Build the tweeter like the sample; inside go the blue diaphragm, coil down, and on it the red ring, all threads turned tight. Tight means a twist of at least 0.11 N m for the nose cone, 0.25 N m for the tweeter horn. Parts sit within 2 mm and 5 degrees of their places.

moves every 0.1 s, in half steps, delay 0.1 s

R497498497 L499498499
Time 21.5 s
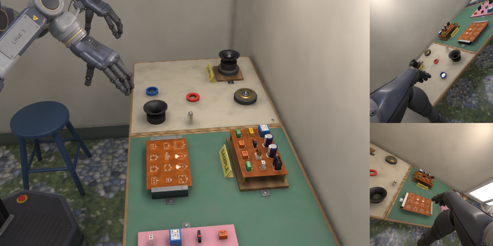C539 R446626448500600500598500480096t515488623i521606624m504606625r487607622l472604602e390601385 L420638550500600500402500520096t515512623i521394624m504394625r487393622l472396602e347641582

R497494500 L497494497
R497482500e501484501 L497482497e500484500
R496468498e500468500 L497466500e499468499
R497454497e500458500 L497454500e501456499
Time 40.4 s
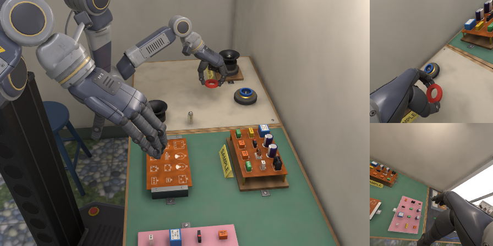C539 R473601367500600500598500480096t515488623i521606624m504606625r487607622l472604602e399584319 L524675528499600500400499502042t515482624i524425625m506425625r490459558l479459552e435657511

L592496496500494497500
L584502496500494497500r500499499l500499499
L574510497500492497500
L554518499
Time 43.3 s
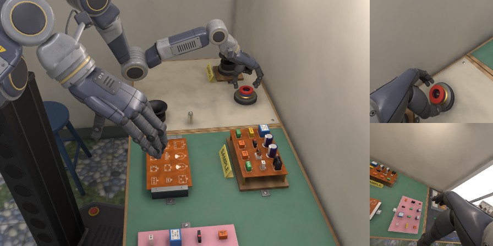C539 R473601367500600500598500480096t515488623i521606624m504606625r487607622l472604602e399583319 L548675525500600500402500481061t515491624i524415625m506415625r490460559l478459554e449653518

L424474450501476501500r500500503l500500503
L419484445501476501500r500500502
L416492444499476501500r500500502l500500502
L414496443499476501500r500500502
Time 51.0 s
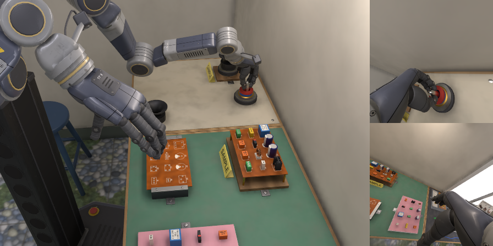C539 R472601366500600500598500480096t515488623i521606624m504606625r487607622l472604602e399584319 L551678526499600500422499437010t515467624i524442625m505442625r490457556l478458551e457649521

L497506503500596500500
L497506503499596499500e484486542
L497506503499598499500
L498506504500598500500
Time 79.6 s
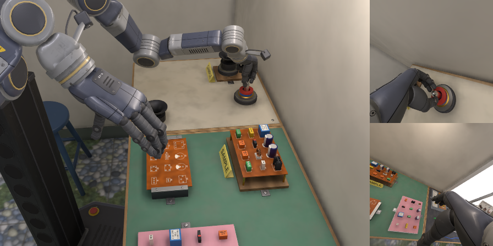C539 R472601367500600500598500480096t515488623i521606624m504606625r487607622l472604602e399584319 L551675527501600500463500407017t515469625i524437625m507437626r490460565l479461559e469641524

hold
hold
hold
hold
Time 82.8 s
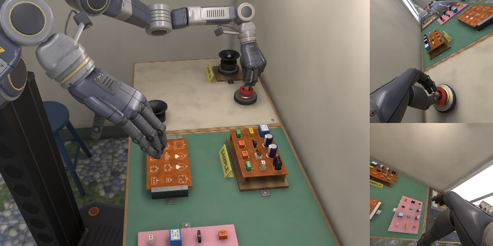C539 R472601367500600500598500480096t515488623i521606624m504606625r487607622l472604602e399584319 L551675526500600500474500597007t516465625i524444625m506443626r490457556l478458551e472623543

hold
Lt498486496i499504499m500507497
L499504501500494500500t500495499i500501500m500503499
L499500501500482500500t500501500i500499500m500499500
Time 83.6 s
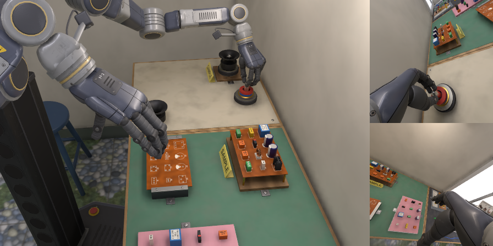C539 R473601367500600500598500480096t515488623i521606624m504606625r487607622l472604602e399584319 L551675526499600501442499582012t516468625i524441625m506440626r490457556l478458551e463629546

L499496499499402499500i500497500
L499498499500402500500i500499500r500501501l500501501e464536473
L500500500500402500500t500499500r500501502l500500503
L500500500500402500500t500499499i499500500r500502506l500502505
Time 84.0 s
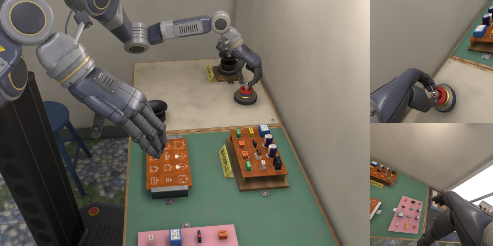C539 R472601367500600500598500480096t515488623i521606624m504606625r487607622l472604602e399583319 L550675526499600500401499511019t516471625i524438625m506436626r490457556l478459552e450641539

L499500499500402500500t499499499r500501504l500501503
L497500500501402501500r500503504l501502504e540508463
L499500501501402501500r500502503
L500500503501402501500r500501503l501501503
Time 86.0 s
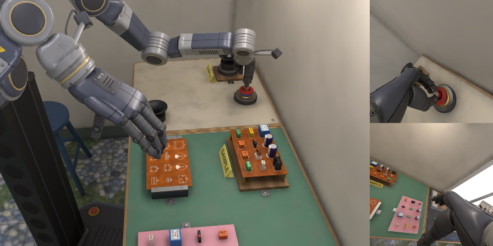C539 R472601367500600500598500480096t515488623i521606624m504606625r487607622l472604602e399583319 L551675526500600500475500403009t515466624i523442625m506442625r490460565l479461558e470640524

L499506501499512501500t501490497i499505498m500505498r500500497l501499497
L499508501499526501500t501489496m500506497r500500497l501500497
L499510501499554499500t501487495i499505498r500500497l500500498e455516525
L499510501499580499500t501485495i499506498m499507497r500500497l500500498
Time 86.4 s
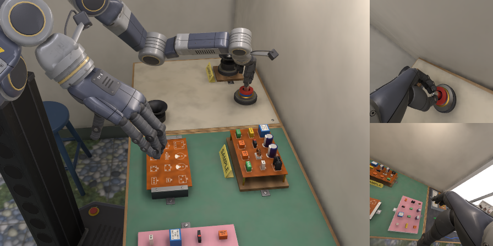C539 R472601366500600500598500480096t515488623i521606624m504606625r487607622l472604602e399583319 L551675526500600500460500409008t516466624i523443625m506442625r490460561l479461555e468641525

L499508499499592501500m499506498r500500497l500500498
L499508499500596503500t500485495l500499498e439512532
L497508500500596500500r500499498l500499498e449500536
L497508500499594499500e462490538
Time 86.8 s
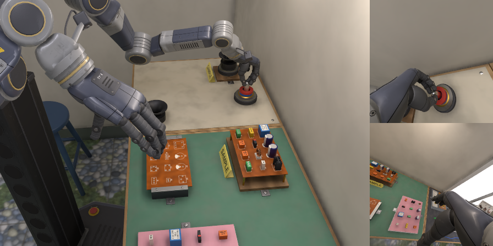C539 R472601367500600500598500480096t515488623i521606624m504606625r487607622l472604602e399584319 L551676526499600500410499456008t516466624i523443625m506443625r491460558l479460553e455644532

L497508500500594500500
L497508500499596501500r499499499l500499499
L499508501499596501500
L497508500500594500500
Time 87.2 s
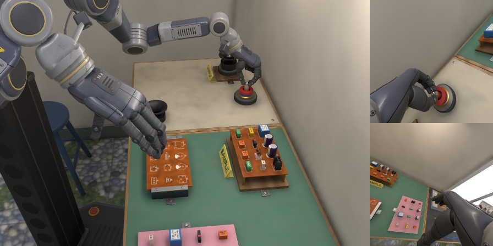C539 R472601367500600500598500480096t515488623i521606624m504606625r487607622l472604602e399584319 L551676526499600500406499534008t516465624i523443625m506442625r490459557l478459551e452637544

L497508500500594500500r500499499
L499508501499596501500
L499508501499596501500
L497508500500588500500
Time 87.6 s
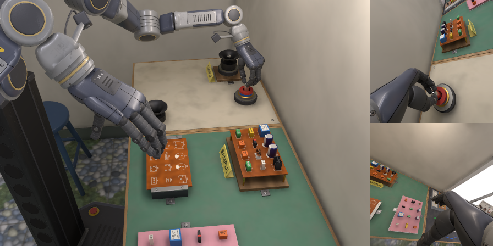C539 R472601367500600500598500480096t515488623i521606624m504606625r487607622l472604602e399584319 L551676526500600500452500588008t516465624i523443625m506442625r490458556l478459551e466626546

L497506500500556500500
Lt499486496r500499500
hold
hold
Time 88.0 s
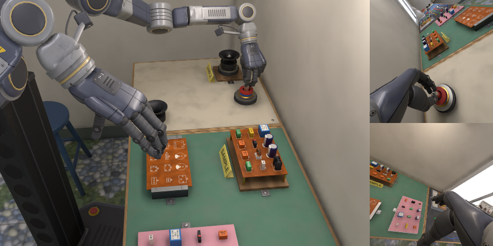C539 R472601367500600500598500480096t515488623i521606624m504606625r487607622l472604602e399584319 L551676526500600500475500597008t515465624i523443625m506442625r490457556l478459551e472622544

L497502500500494500500t500493498i499503499m500504498
L497498500500484500500t501500500i500501500m500501500r500501500
L499498501500452503500t501502500i500498500m500499500e454526515
L499500501501418501500t501503500i500497500m500497500
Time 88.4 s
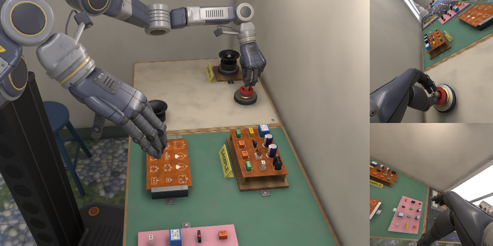C539 R473601367500600500598500480096t515488623i521606624m504606625r487607622l472604602e399584319 L551675526500600500464500593009t515466624i524442625m506442625r490458556l478459551e470623545

L497500500500404500500
L497498500499404499500
L499498499499406499500t500499500e447538487
L500498497500406500500
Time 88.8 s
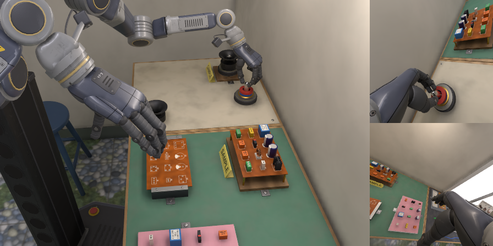C539 R472601367500600500598500480096t515488623i521606624m504606625r487607622l472604602e399583319 L550676526499600500408500539014t516469624i523439625m506439625r490458556l478459551e452636545

L499498499500404500500i500499500m500499500
L499500501500404500500t500501500m500498500r500502503l501502502
L499500501501402501500r500501506l500502505
L499500501501402501500t499501500i500499500r500501505l500501504
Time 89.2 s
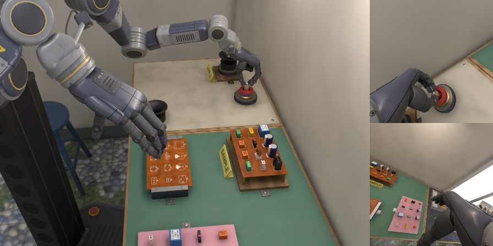C539 R472601367500600500598500480096t515488623i521606624m504606625r487607622l472604602e399583319 L551675526500600499403499477015t516468624i523438625m506438625r490459558l479460552e450642539

L499500501501402501500m501499500l500500503e555498465
L499500501501400501500r500500502
L499498501501400501500t500501500r500500502l500500502
L497500500501406501500r500500502e578472461
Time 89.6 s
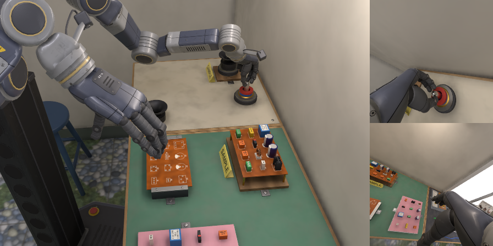C539 R472601367500600500598500480096t515488623i521606624m504606625r487607622l472604602e399583319 L551675526501600499445499416017t515469624i523438625m506437625r490460563l478461556e461642530

L497500500501440501500r500500502l500500502
L497498500501478501500r500500502
Lr500500502l501500502
hold
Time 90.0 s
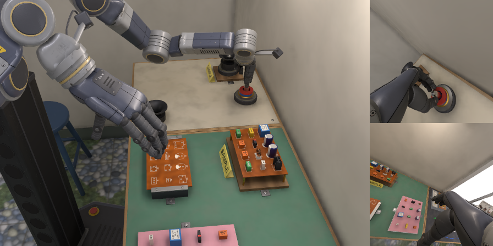C539 R472601367500600500598500480096t515488623i521606624m504606625r487607622l472604602e399583319 L551675526500600500479500402017t515470624i523437625m507437625r490460565l478461559e471639525

hold
hold
Lt500496500i500504500m500505500
L499500501500502500500
L499500501500504500500t500496500i500504500m500505500
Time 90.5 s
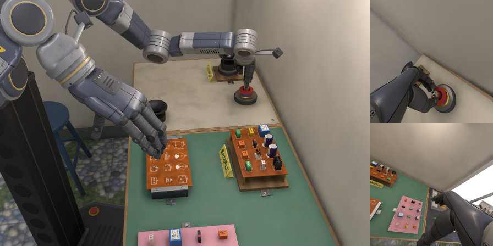C539 R472601367500600500598500480096t515488623i521606624m504606625r487607622l472604602e399583319 L551675526500600500479500402016t515469624i523438625m507438625r490460566l479461559e471639525

L497500500500504500500t500501500i500505500m500505500
L497502500500504500500m500501500
Lt500499500i500500499m500501499
L497502500499504499500t500491498i499501499m499503498r500500499l500500499
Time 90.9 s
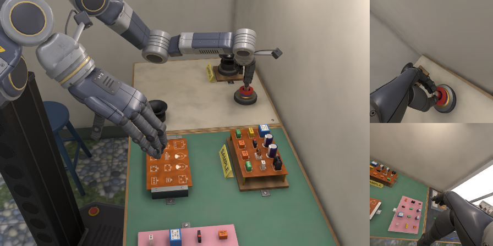C539 R472601367500600500598500480096t515488623i521606624m504606625r487607622l472604602e399583319 L551675527500600500476500403010t515468624i524443626m507442626r490460566l479461559e471639525

L499502499499506499500t501485496i499504498m499506497r500500497l500500497
L497504500500512500500t501484495i499507498m499508497
L499508501500526500500r500500497l501500497
L499510501499554501500r500500497l501499498
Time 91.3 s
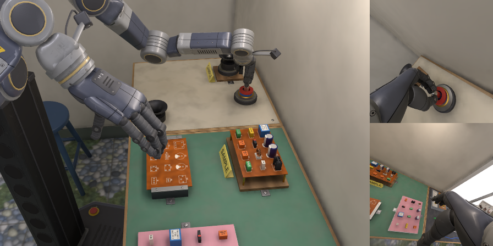C539 R472601367500600500598500480096t515488623i521606624m504606625r487607622l472604602e399583319 L551675526501600500471500404008t515465624i524443625m506442625r490460564l479460557e469640526

L499510501499580501500l501499498e439518534
L499510501499592501500r500500497l500500498e432516538
L497510500500596500500e436510534
L497510500500596500500r499500497l500500498e448500535
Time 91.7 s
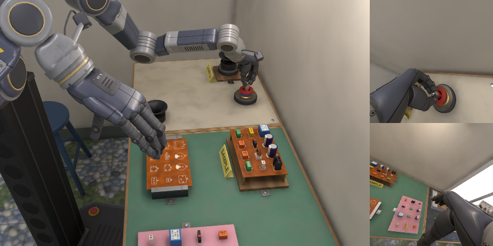C539 R472601366500600500598500480096t515488623i521606624m504606625r487607622l472604602e399584319 L551676526500600500426500433007t516466624i524444625m506443625r491460561l479460554e458643532

L497510500499594501500e465488538
L497510500499594501500
L497510500500596500500t500485495r500499498l500499499
L497510500500596500500
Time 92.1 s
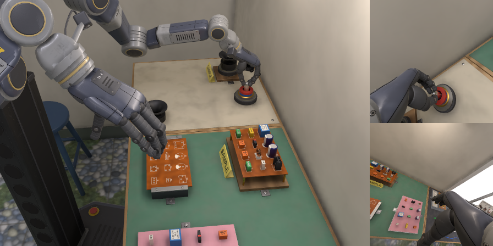C539 R472601367500600500598500480096t515488623i521606624m504606625r487607622l472604602e399584319 L551676526499600500400499499007t516466624i524444625m506443625r490460558l479460552e450640541

L499510501499594501500
L499510501499594501500r500498499l500499499
L499510501500596500500
L499510501500596500500
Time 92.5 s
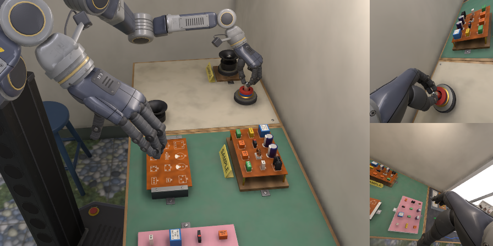C539 R472601367500600500598500480096t515488623i521606624m504606625r487607622l472604602e399584319 L551676526499600500424499565007t516466624i524444625m506443625r490459556l478459551e457631547

L499508501500588500500
L499508501499554501500
L499508501499520501500
hold
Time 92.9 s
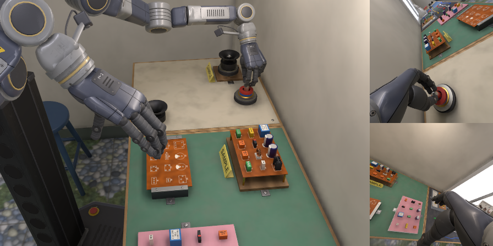C539 R472601367500600500598500480096t515488623i521606624m504606625r487607622l472604602e399584319 L551676526500600500473500596007t516466624i524444625m506443625r490457556l478458551e472621545

Lt498485495
L497506500t498489496i499505498m500505497
L497502500500494500500t500496499i500502499m500502499
L499498501500484500500t501501500i500499500m500499500e481506512
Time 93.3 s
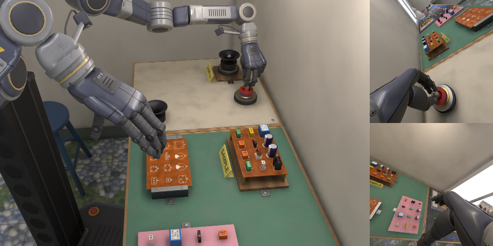C539 R472601367500600500598500480096t515488623i521606624m504606625r487607622l472604602e399583319 L551676526500600500474500597008t515466624i524444625m506443625r490457556l478458551e472622545

L499498501501452501500t501502500i500497500m500498500
L497500500501418501500t501503500i500496500m500496500
L497500500501404499500
L497498500500402497500t500502500
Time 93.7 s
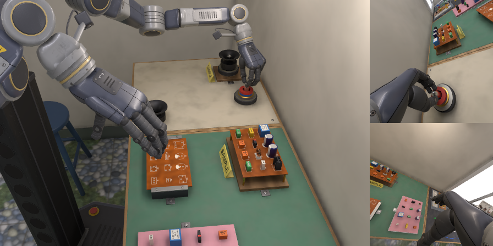C539 R473601367500600500598500480096t515488623i521606624m504606625r487607622l472604602e399584319 L551676526499600501442499582013t516468624i524441625m506440625r490457556l478458551e462627548

L499496499499404499500t499500500e447536489
L499496499500406500500i500499500m500499500r500501502l500501501
L500498500500406500500r500501504l501502503
L500500500500404500500i499498500m500499500l501502506
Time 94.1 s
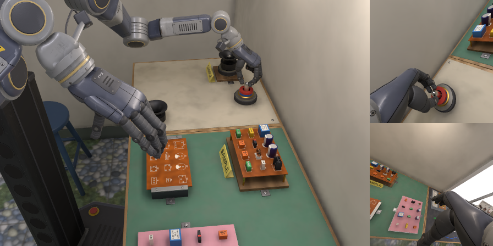C539 R472601367500600500598500480096t515488623i521606624m504606625r487607622l472604602e399583319 L550675526499600500402499522016t516469624i524439625m506438625r490458556l478458551e450636545

L500500500500402500500r500501506l500500504
L499500501501402501500m501499500l500501502e541514459
L497500503501402501500r500501505l500500502
L497500503501400501500r500500502e569488463
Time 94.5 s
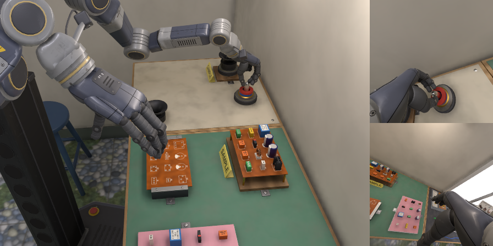C539 R472601367500600500598500480096t515488623i521606624m504606625r487607622l472604602e399583319 L551675526500600499413500451017t516469624i523437625m506437625r490459563l478460556e454642536

L497500500501400501500r500500502
L499500501501406501500l500500501
R497500500 L497500500501440501500
L496498498501478501500
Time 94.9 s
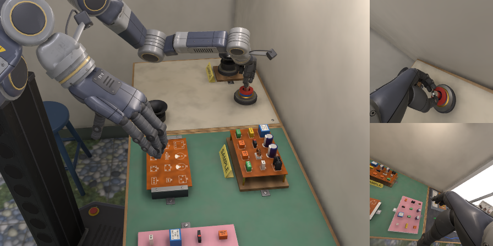C539 R472601367500600500598500480096t515488623i521606624m504606625r487607622l472604602e399583319 L551675527501600500469500405017t516469624i523437625m507437625r490460566l478460558e469639527

Ll501500501
hold
hold
Ll500501501
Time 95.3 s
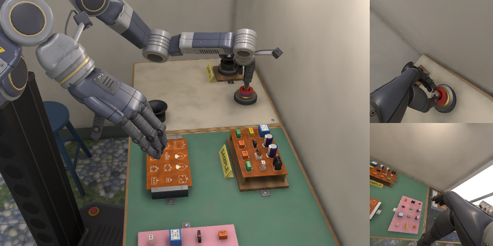C539 R472601367500600500598500480096t515488623i521606624m504606625r487607622l472604602e399584319 L550675526500600500479500402017t516469624i523437625m507437625r490460566l479460559e471638525

L500500500t499495500i500503500m500505500
L499500501500502500500
Li500504500m500505500
L499500501500502500500t500501500i500504501m500505500
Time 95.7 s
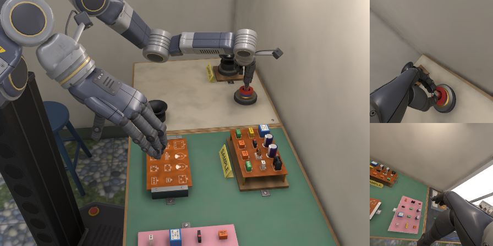C539 R472601367500600500598500480096t515488623i521606624m504606625r487607622l472604602e399584319 L551675526500600500478500402012t515467625i523439625m507441625r490460566l479461560e471638525

L499502501500504500500m499500500
Li500505500
L497502500499504501500t500498499i500502499m500502499
Lt500491498i499504498m500505498r500500499l500500499
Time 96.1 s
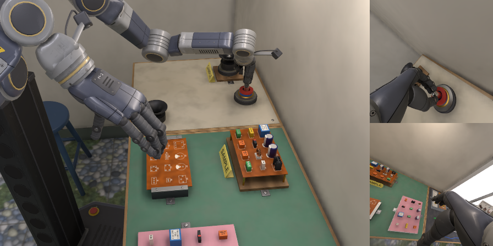C539 R472601367500600500598500480096t515488623i521606624m504606625r487607622l472604602e399584319 L551675526500600500476500403011t515468625i524443626m506441626r490460566l479461560e471638526

L497504500499508499500t501486496i499506497m500508497r500500497l501500497
L497506500499518499500t501483495i498509497m499508497
L497508500500536500500r500500497l501499497e472508520
L499510501500566500500m500508497r500500497l501500497e449514533
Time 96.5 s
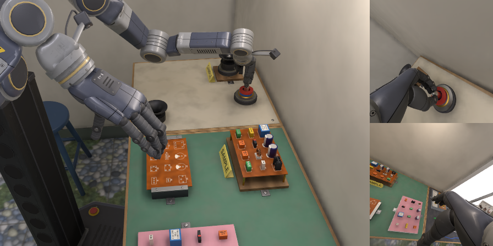C539 R472601366500600500598500480096t515488623i521606624m504606625r487607622l472604602e399584319 L551676526500600500465500406008t515466624i524443625m506443625r490460563l479461557e467640528

L497510500499588501500l500500498e433518537
L497510500499594501500i499507497r500500497l500500498e434514534
L497510500500594500500e442506535
L497510500500596500500r500500497l500499498e453494538
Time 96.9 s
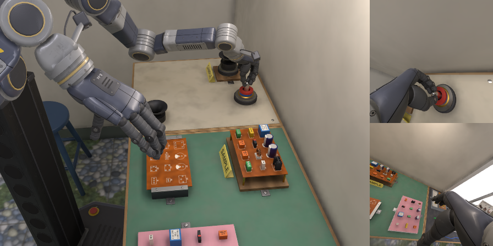C539 R472601366500600500598500480096t515488623i521606624m504606625r487607622l472604602e399584319 L551676526500600500421500439008t515466624i524444625m506443625r491460560l479461555e456642534

L497510500499596501500
L497510500499594501500
L497510500500594500500m499509496r499499499l500499498
L496510501500594500500
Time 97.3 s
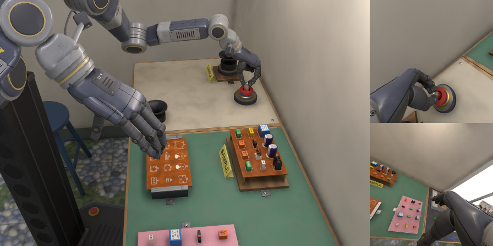C539 R472601367500600500598500480096t515488623i521606624m504606625r487607622l472604602e399584319 L551676526500600500400500506008t515466624i524444625m506443625r491460558l479460553e450638543

L496510501499596501500
L497510503499596501500r500499499l500499499
L497510503499594501500
L497508503500594500500
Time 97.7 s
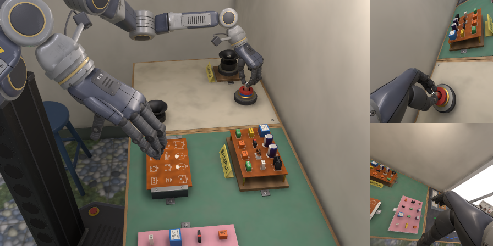C539 R472601366500600500598500480096t515488623i521606624m504606625r487607622l472604602e399584319 L551676526500600500429500571008t515466624i524444625m506443625r490459557l478459551e458629548

L499508501500578500500r500498499
L499508501500540500500
hold
hold
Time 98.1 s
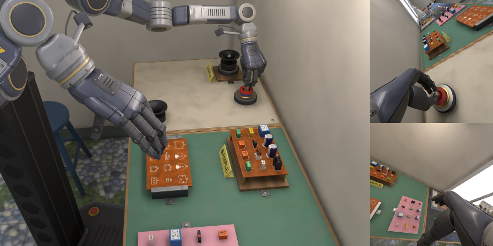C539 R472601366500600500598500480096t515488623i521606624m504606625r487607622l472604602e399584319 L551676526500600500475500597008t516466624i524444625m506443625r490457556l478458550e472621545

hold
L499504501500496500500t499491497i499504499m500504498
L499500501500484500500t500499500i500501500m500501500e483504511
L497500503501452501500t500501500i500499500m500499500
